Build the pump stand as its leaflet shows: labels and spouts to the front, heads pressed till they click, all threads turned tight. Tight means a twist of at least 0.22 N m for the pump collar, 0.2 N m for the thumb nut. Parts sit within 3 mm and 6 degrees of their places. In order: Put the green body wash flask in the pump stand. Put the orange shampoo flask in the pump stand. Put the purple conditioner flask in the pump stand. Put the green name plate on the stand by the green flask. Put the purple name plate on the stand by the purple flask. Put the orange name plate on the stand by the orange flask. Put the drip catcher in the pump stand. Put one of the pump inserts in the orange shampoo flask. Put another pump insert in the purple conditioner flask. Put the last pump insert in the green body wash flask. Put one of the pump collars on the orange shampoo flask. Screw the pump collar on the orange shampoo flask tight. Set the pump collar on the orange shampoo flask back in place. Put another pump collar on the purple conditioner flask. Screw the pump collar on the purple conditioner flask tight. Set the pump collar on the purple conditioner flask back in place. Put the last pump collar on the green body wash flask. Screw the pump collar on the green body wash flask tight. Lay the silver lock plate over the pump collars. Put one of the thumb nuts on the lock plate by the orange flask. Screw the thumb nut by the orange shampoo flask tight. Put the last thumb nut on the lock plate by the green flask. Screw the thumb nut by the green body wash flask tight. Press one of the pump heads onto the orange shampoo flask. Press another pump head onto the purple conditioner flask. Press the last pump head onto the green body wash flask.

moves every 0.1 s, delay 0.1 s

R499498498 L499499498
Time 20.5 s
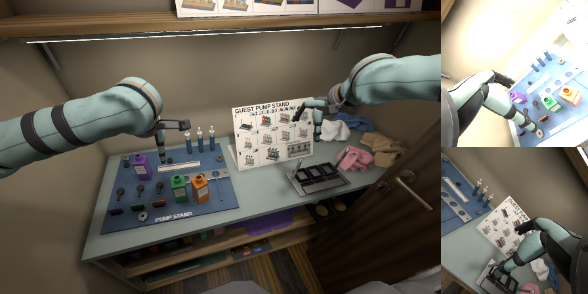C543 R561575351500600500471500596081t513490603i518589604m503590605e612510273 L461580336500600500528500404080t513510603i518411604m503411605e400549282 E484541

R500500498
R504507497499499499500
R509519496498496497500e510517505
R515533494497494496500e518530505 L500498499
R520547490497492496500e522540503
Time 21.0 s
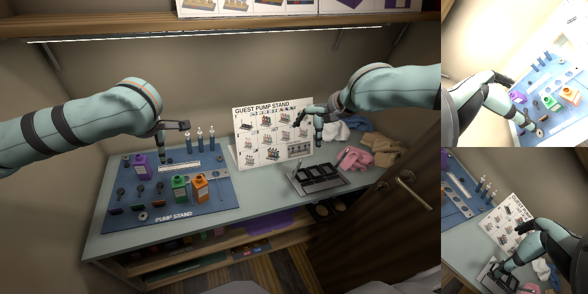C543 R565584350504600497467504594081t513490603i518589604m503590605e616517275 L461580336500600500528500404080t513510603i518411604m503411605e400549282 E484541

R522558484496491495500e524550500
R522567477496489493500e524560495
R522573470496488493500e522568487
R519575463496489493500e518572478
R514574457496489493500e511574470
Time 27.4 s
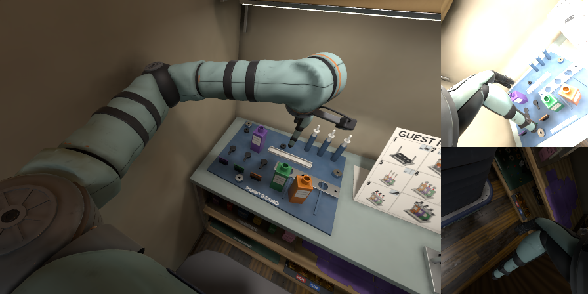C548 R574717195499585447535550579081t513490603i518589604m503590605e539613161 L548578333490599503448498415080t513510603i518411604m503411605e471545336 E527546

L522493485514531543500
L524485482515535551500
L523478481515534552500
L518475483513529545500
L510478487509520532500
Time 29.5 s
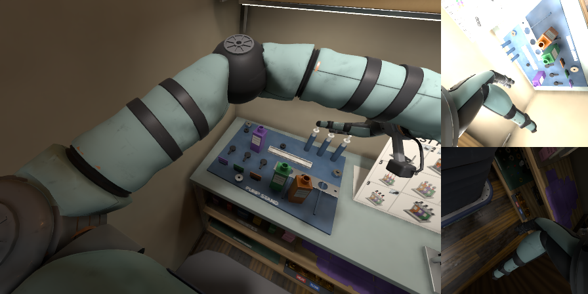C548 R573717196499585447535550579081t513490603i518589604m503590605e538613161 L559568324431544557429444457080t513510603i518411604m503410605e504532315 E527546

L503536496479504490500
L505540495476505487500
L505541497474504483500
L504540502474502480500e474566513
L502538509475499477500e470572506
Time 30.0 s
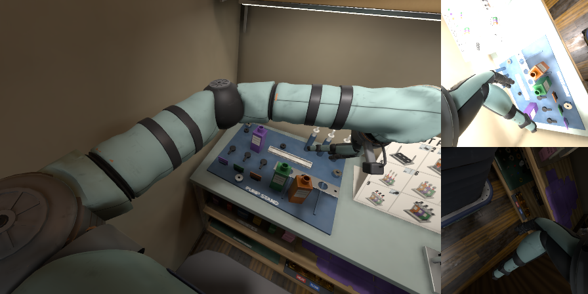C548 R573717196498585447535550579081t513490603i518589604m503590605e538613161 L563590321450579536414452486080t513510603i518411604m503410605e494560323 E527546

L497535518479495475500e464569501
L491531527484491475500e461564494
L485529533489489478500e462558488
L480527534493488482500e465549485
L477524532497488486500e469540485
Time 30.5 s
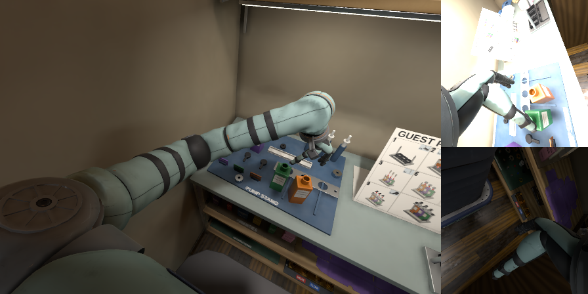C548 R573717196499585447535550579081t513490603i518589604m503590605e539613161 L561609333487599503402488484080t513510603i518411604m503410605e476592320 E527546

L479519526499490490500e476529487
L486512516500494494500e485517491
L493505507e494507495
L498500501501499500500e499502499
L500499499
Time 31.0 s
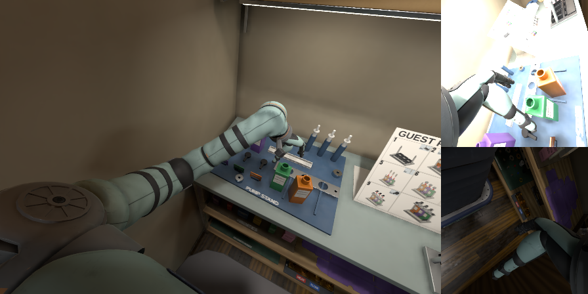C548 R573717196499585447535550579081t513490603i518589604m503590605e539613161 L554616343500600500404500472080t513510603i518411604m503410605e469601316 E527546

hold
hold
hold
L500502499t500497501i500503501m500504500
L500506499500501500500t500491501i500509501m500510500
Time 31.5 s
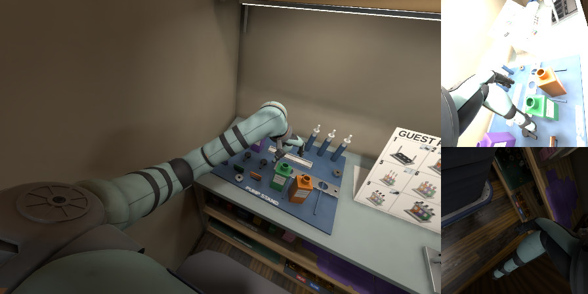C548 R573717196499585447535550579081t513490603i518589604m503590605e538613161 L555617343500600500404500472080t513510603i518412604m503411605e468601315 E527546

L501507499t500488501i500511501m500512500
L501507499t500488500i500512500m500512500
L500507499t500489500i500511500m500512500
L500507500t500499500i500500499m500501500
L500506500500501500500t500488500i500507500m500505500
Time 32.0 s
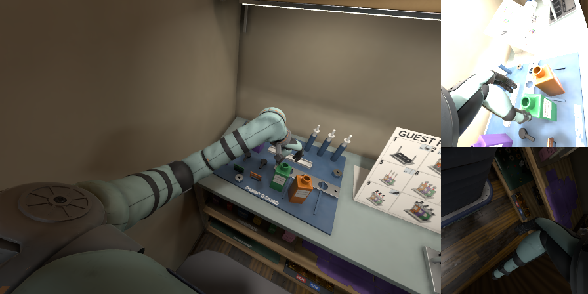C548 R573717196499585447535550579081t513490603i518589604m503590605e538613161 L555622343500600500404500472053t513494605i518428605m503428605e468602314 E527546

L500505499t500498500i500502500m500503500
L499505499t500497500i500505500m500505500
L499506500t500491499i500507499m500504499
L499506500t501477496i500515498m500508499
L499505499t500498500i500502500m500501500
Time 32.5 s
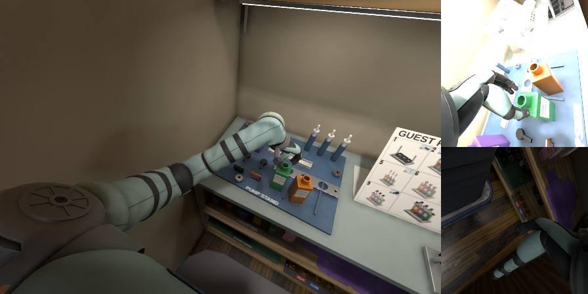C548 R573717196499585447535550579081t513490603i518589604m503590605e538613161 L555625342500600500404500473031t513481604i518438605m504434605e468603313 E527546

L500505499t500508501i500494501m500498501
L500505500t499515501
L499504500t500507500m500498500
L499502500i500499500
hold
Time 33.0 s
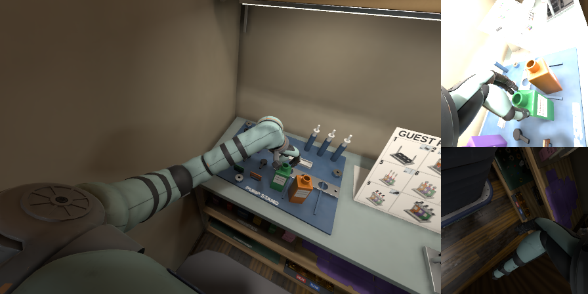C548 R573717196499585447535550579081t513490603i518589604m503590605e538613161 L555628342500600500404500473044t513489604i518432606m503432605e467604312 E527546

hold
L499499499t500496500i500503500m500503500
Lt500494500i500505500m500505500
Li500505500m500505500
Lt500496500i500505500m500505500
Lt500496500i500506500m500505500
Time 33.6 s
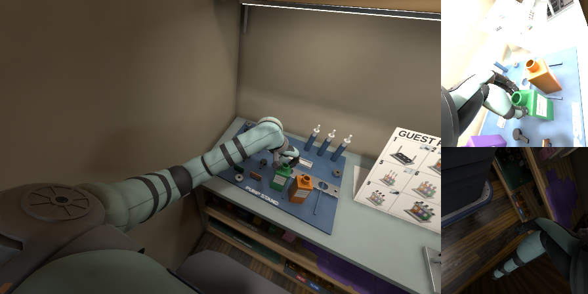C548 R573717196499585447535550579081t513490603i518589604m503590605e538613161 L555629342500600500404500473033t513484604i518438606m504438605e467605312 E527546

Lt500496500i500506500m500505500
Lt500496500i500506500m500505500
Lt500496500i500506500m500505500
Lt500496500i500506500m500505500
Lt499500500i500501500m500505500
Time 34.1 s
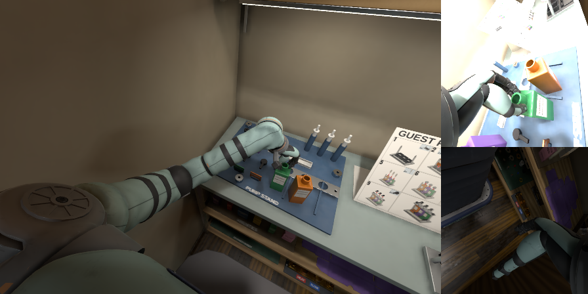C548 R573717196499585447535550579081t513490603i518589604m503590605e538613161 L555629342500600500404500473021t513479605i518446606m504445605e467604312 E527546

Lt500499500i500502499m500501500
L500499500t500493498i500506498m500501499
Lt501488497i500508498m500502499
hold
Li499508498m500503499
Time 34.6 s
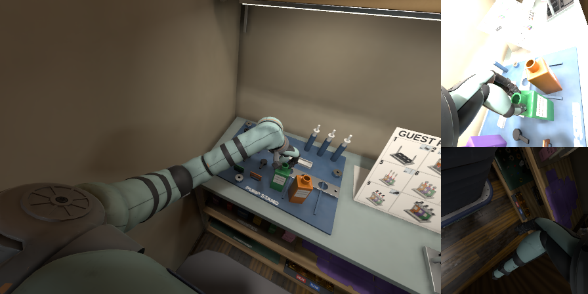C548 R573717196499585447535550579081t513490603i518589604m503590605e538613161 L555629342500600500404500473019t513478604i518447606m503446605e467604312 E527546

Lt501489498
L499498500
L499494500
L499489500i499509497
L499481500t501488497
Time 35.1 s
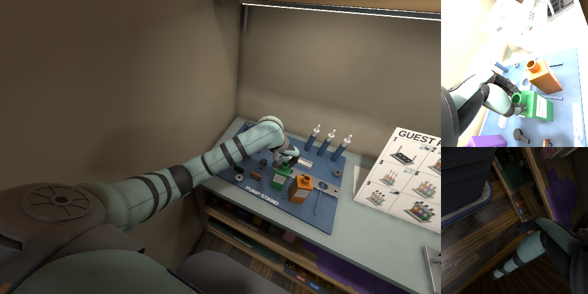C548 R573717196499585447535550579081t513490603i518589604m503590605e538613161 L555627342500600500404500473019t513478605i518447606m503446605e467604313 E527546

L499474499m500504498
L499476499t501486496i500510497
L500482499
L500488500
L499493500
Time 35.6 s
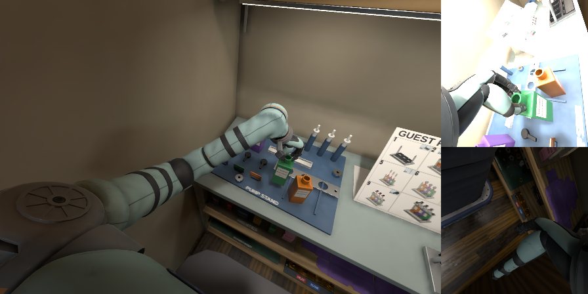C548 R573717196499585447535550579081t513490603i518589604m503590605e538613161 L555617342500600500404500473018t513478604i518447606m503447605e469600316 E527546

L499496500
hold
hold
L500490499
L500479499
L499467499
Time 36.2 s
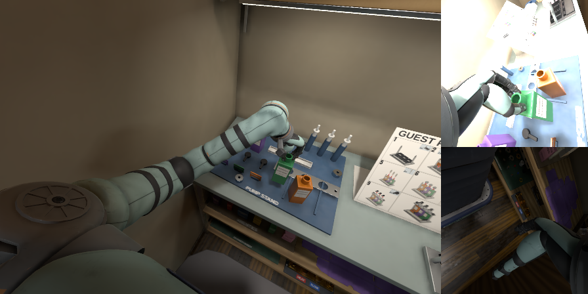C548 R573717195499585447535550579081t513490603i518589604m503590605e538613161 L555614342500600500404500473018t513478604i518447606m503447605e470598317 E527546

L499458500e508483510
L499452500
L500448499
L505450498500498500500
L513453496500495500500
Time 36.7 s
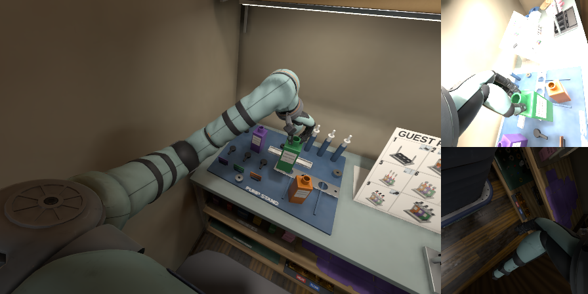C548 R573717196499585447535550579081t513490603i518589604m503590605e539613161 L556590342500600500404500473018t513478604i518447606m503447605e475585325 E527546

L525463492499491500500
L536475488499487500500
L543487485500484500500e532471494
L547494484501483499500e529465495
L547498485501483499500e529463491
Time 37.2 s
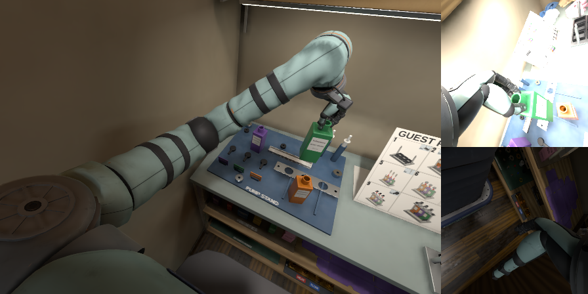C548 R573717196499585447535550579081t513490603i518589604m503590605e538613161 L573576337499600499412499452018t513478604i518447606m503447605e491567324 E527546

L543499487500484499500e533468483
L534498489500488498500
L524498491501491498500
L512499495501495499500
hold
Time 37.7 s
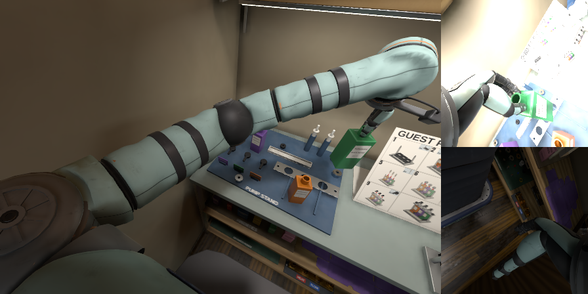C548 R573717196498585447535550579081t513490603i518589604m503590605e538613161 L592576331500600499426499433018t513478604i518447606m503447605e504556316 E527546

hold
hold
hold
hold
B501497498
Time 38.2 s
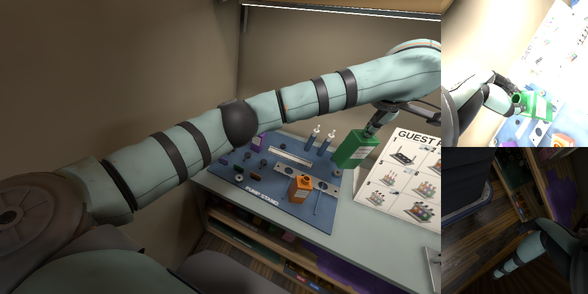C548 R573717196499585447535550579081t513490603i518589604m503590605e538613161 L593576331500600499426500433018t513478604i518447606m503447605e505556315 E527546

B504490491
B508480480
B512469470
B516460462
B518452454
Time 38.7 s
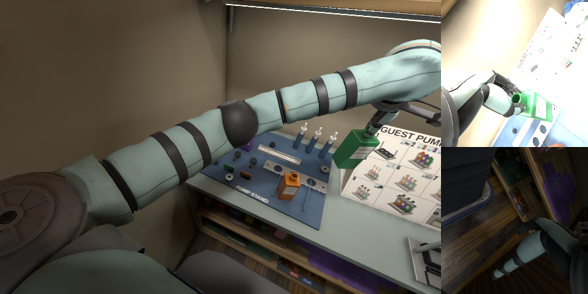C548 R575716195499585447535550579081t513490603i518589604m503590605e543613160 L594576331501600499426500433018t513478604i518447606m503447605e512556315 E528546

B520445448
B521441445
B522439443
B522438442
B521441444
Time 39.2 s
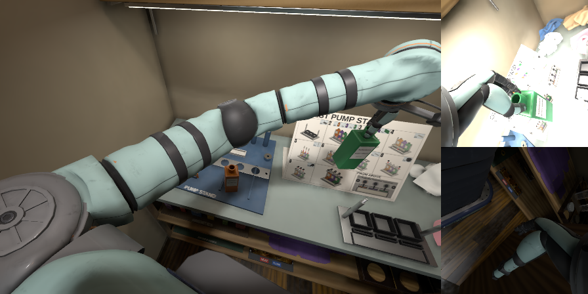C548 R573717195498585447535550579081t513490603i518589604m503590605e540613159 L593576331500600499426500433018t513478604i518447606m503447605e510556314 E527546

B520445448
B518451454
B515459461
Lt502486496i499511496m501504499 B512468470
B508479480
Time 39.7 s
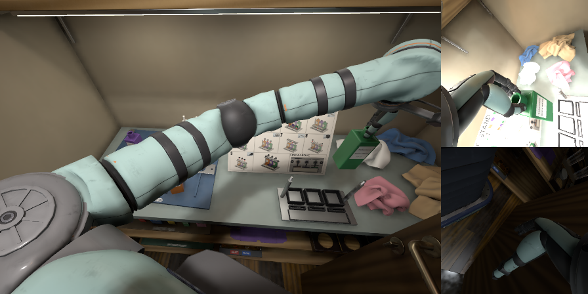C548 R572717196498585447535550579081t513490603i518589604m503590605e537613160 L592577331500600499426499433018t513478604i518447606m503447605e504556316 E527546

B504490490
hold
hold
hold
hold
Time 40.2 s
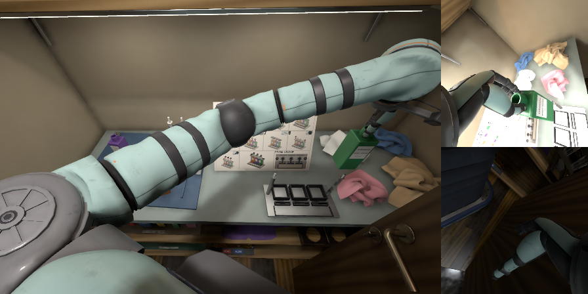C548 R573717196499585447535550579081t513490603i518589604m503590605e539613161 L593576331501600499426500433018t513478604i518448605m504447605e505556316 E527546

hold
hold
hold
hold
L496507500
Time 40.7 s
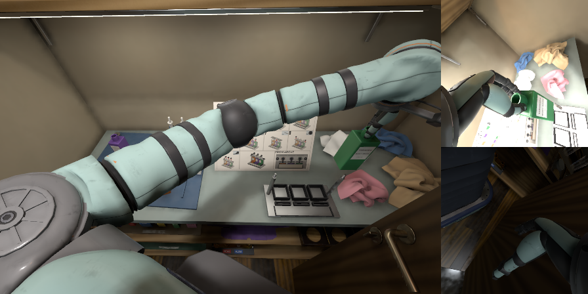C548 R573717196498585447535550579081t513490603i518589604m503590605e538613161 L593576331500600499426500433018t513478604i518448605m504447605e504556316 E527546

L496518500
L497530500
L497541501
L496547501
L496549500
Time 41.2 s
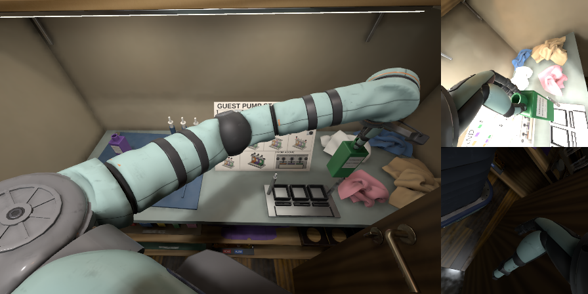C548 R573717196498585447535550579081t513490603i518589604m503590605e538613161 L592592332500600499426500433018t513478604i518448605m504447605e501567316 E527546

L497546500
L498540500
L499528499
L499517499
L498509500
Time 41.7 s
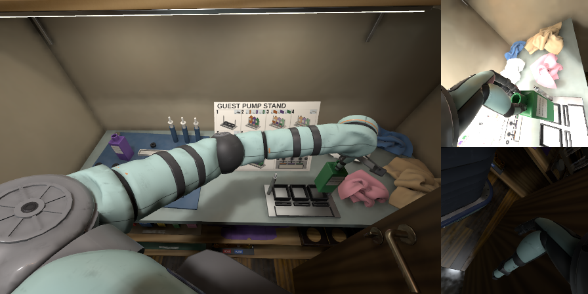C548 R573717196499585447535550579081t513490603i518589604m503590605e538613161 L592614332500600499426500433018t513478604i518448605m504447605e500577313 E527546

L498503500
hold
hold
hold
L500502499501499500500
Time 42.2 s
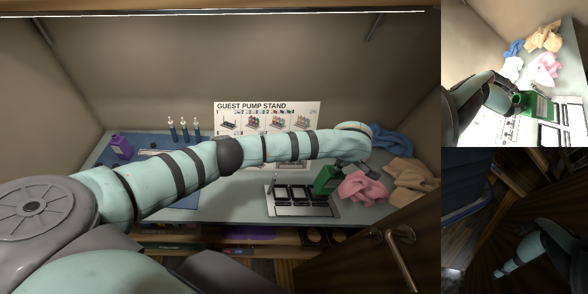C548 R573717196499585447535550579081t513490603i518589604m503590605e538613161 L591616332500600499426500433018t513478604i518448605m504447605e499577313 E527546

L500506499502499501500
L500509499t503486496
L499509500
L498509500
L498509500
